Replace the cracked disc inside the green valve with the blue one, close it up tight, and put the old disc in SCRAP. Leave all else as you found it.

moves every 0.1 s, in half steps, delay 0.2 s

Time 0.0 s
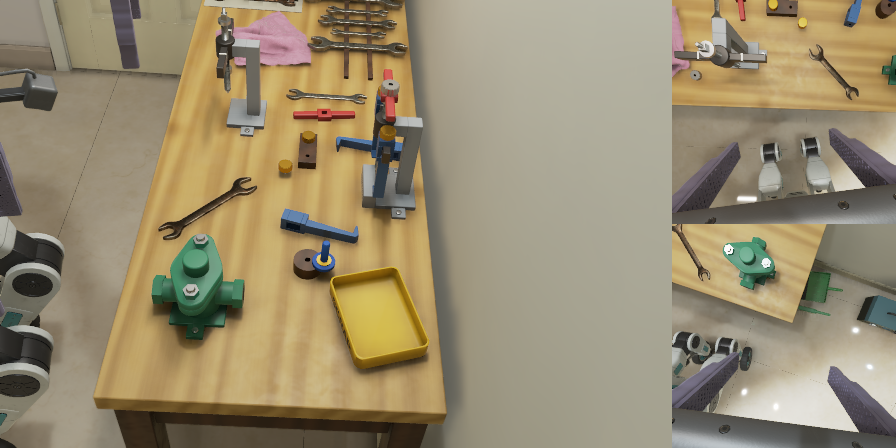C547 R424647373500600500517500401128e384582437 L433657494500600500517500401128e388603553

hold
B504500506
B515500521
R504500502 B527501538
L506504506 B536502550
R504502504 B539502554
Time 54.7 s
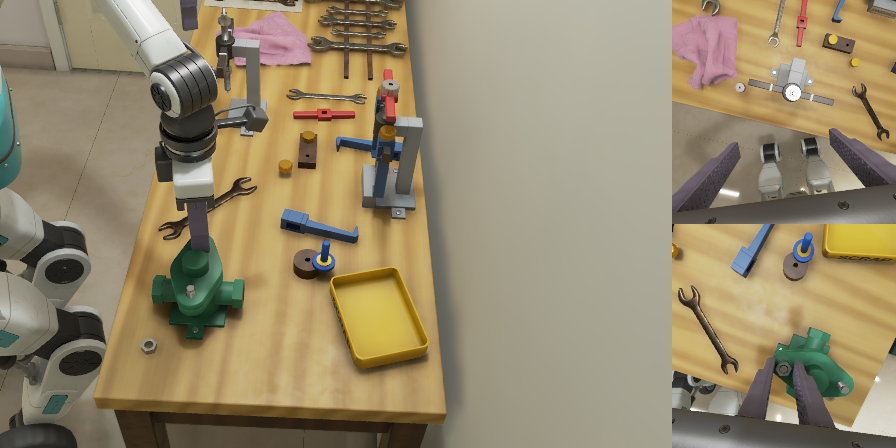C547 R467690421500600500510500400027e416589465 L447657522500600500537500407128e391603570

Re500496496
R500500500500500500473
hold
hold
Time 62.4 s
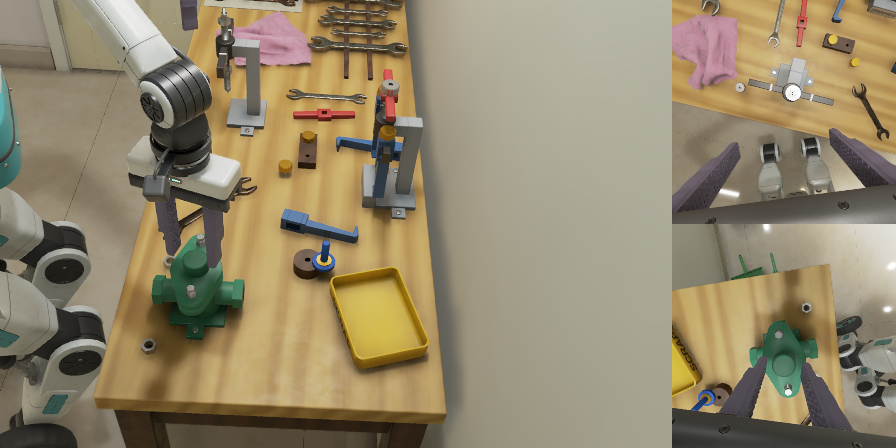C547 R467685410500600500405500531049e414582450 L447657522500600500537500407128e391603570

R500524500
R500514500
hold
hold
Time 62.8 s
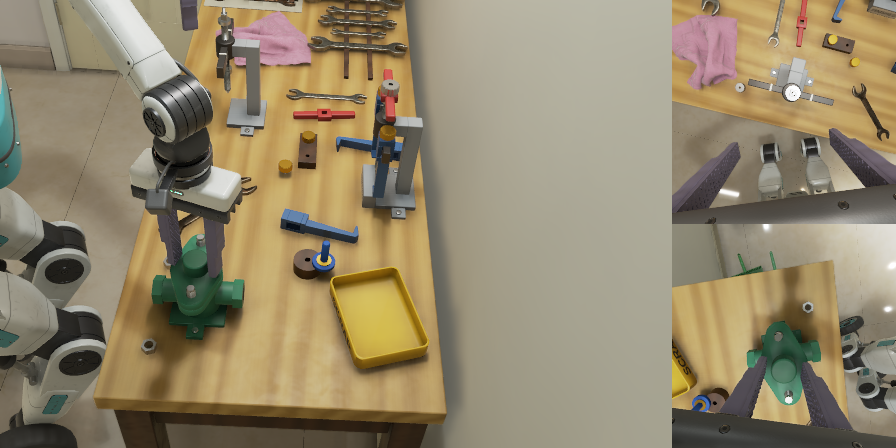C547 R466691410500600500405500531049e417583449 L447657522500600500537500407128e391603570

R500500502500500500460
R500500500500500500460
R500500500500500500460
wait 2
R500500500500500500490
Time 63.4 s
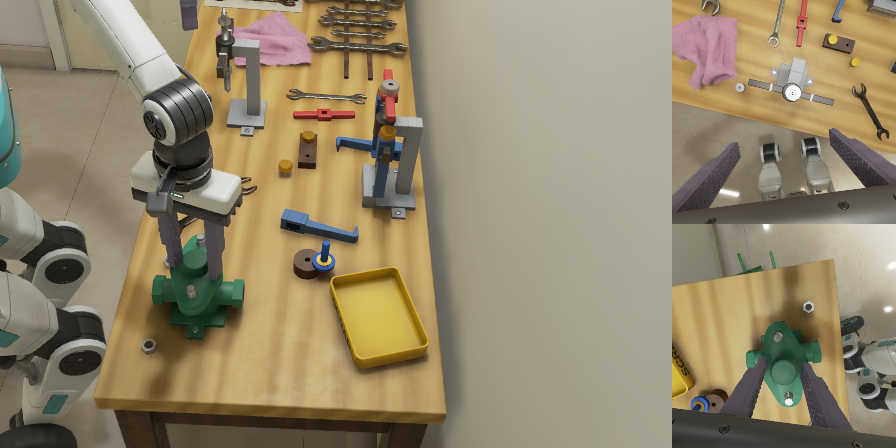C547 R467691410500600500405500531036e417583449 L447657522500600500537500407128e391603570

R500500500500500500490
R500500500500500500490
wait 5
R500484500
R500468500
R502456500
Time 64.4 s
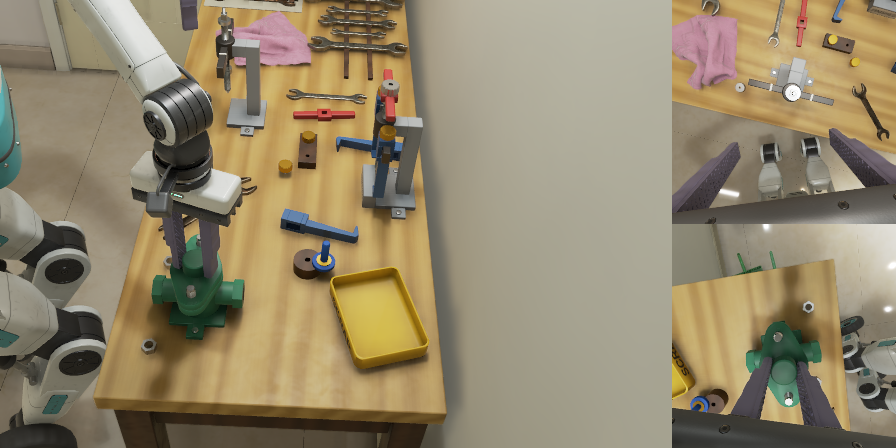C547 R466690410500600500405500531035e417583450 L447657522500600500537500407128e391603570

R506450498
R528460488e514510508
R552478480e542524500
R574504471e562532476
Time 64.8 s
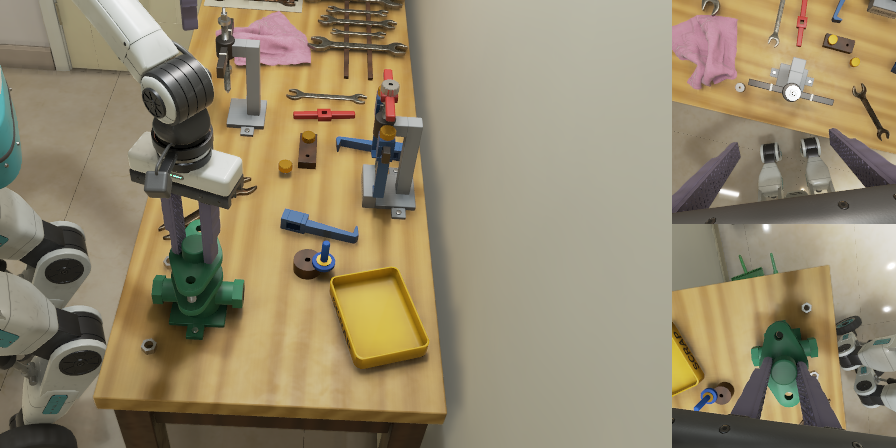C547 R469681409500600500405500531035e415583451 L447657522500600500537500407128e391603570

R584522465e570540459
R582542465
R574560469
R554574478
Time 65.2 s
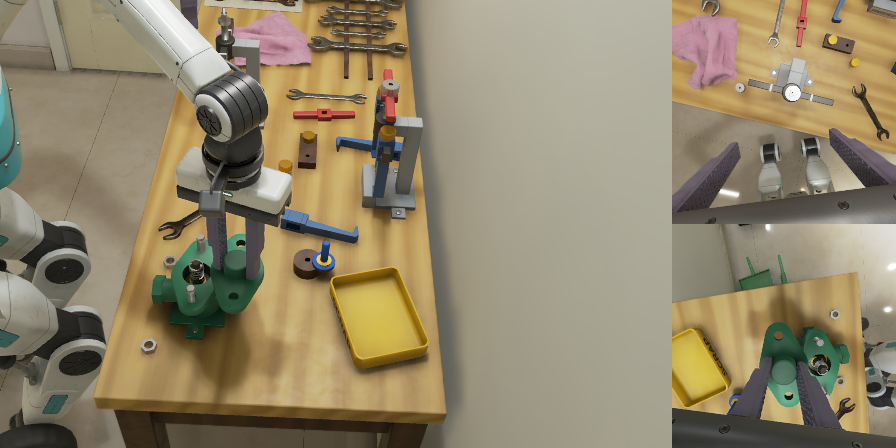C547 R486686402499600500405499531035e430592444 L447657522500600500537500407128e391603570

R534582486
R516574494
R504560500
R498538502
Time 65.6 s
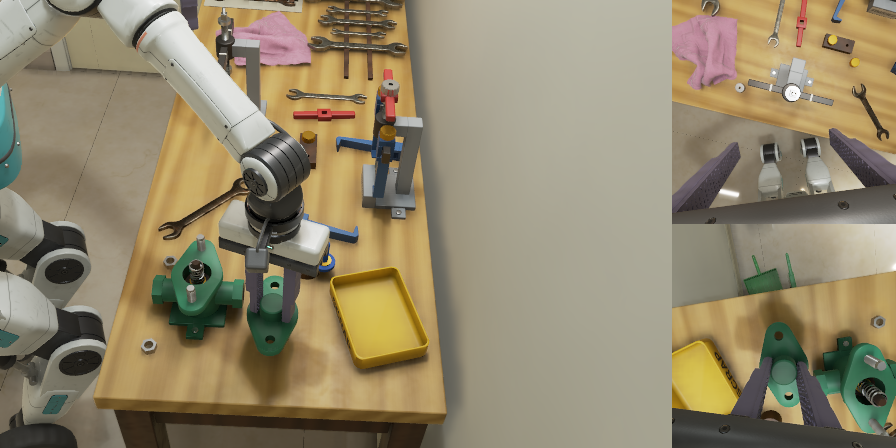C547 R495703398500600500405500531035e441602438 L447657522500600500537500407128e391603570

R498524500500500500514
hold
hold
hold
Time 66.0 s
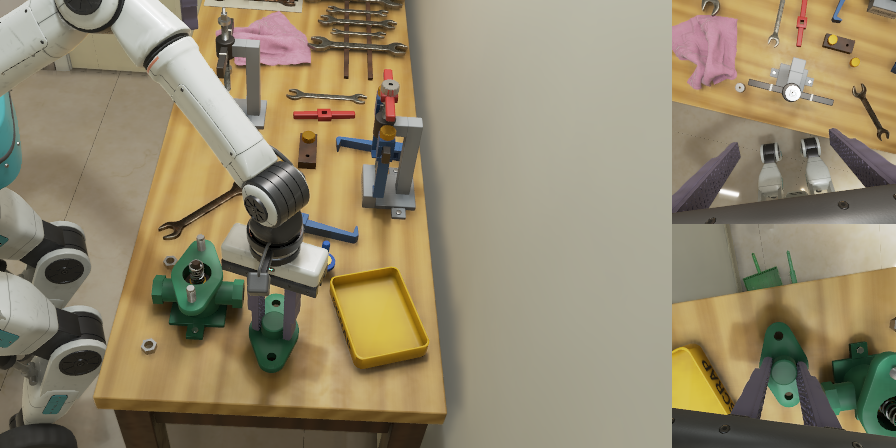C547 R495710398500600500405500531042e443605438 L447657522500600500537500407128e391603570

hold
hold
R500486502
R498466502
R490442504
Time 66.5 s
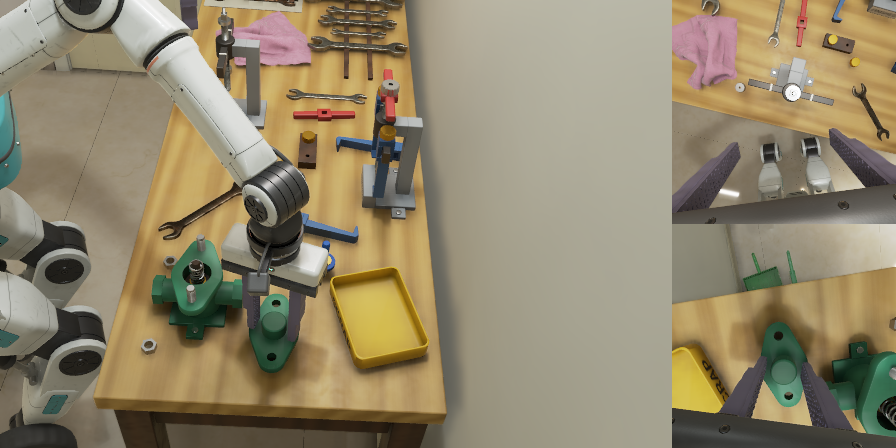C547 R494708398500600500405500531049e442604438 L447657522500600500537500407128e391603570

R476428508
R456426518
R436432528500500500482
R422444531
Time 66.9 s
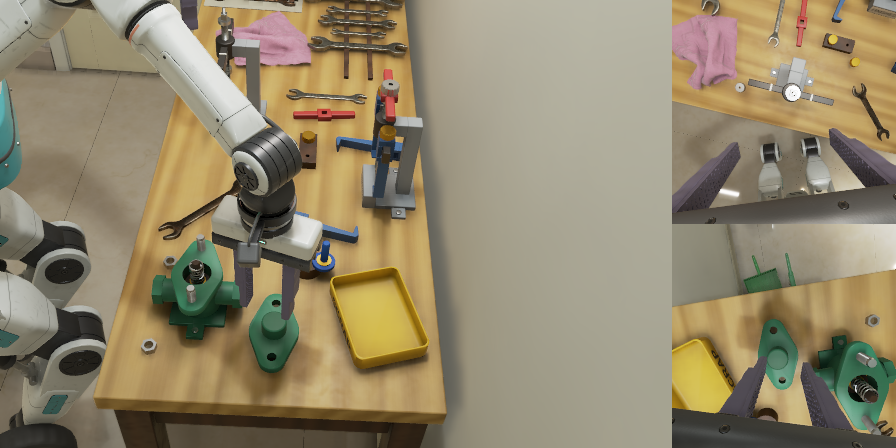C547 R489694401500600500405500531049e434596442 L447657522500600500537500407128e391603570

R416458533
R424476531
R438492524
R460508516
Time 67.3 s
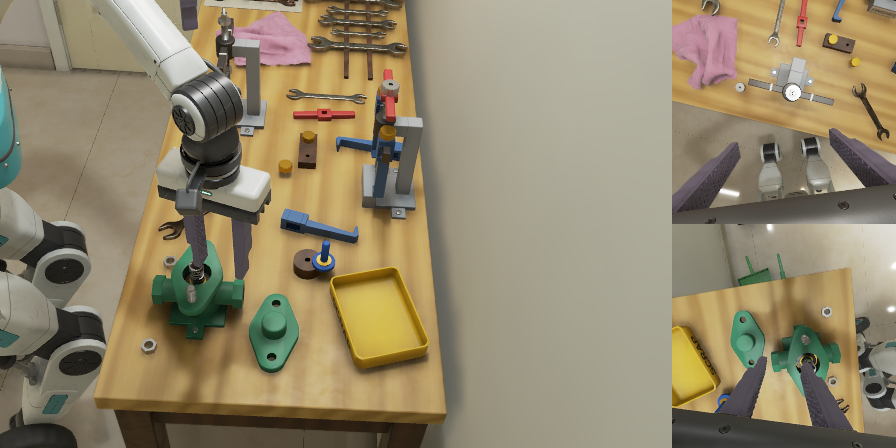C547 R474685407501600500405501531041e422587449 L447657522500600500537500407128e391603570

R480516508
R494512502
hold
hold
